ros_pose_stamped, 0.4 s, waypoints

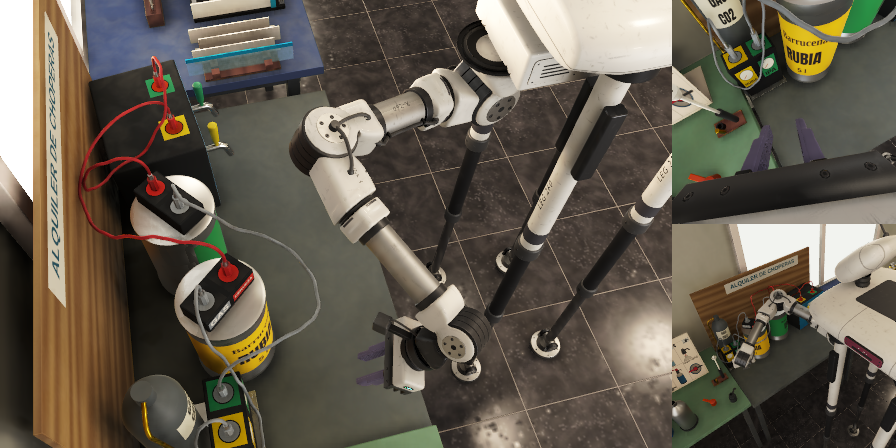R 565 395 232, 59 -19 -79, -31 -95 0, 33. Base. Camera 708 740 1305, -13 -51 -85, -97 24 0
pose: {position: {x: 0.5653, y: 0.3946, z: 0.2316}, orientation: {x: 0.933, y: -0.149, z: 0.323, w: 0.050}}
gripper: {position: 0.0335}
base: {forward: 0.0000, left: 0.0000, turn_left: 0.000}

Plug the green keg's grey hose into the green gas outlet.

finished: true
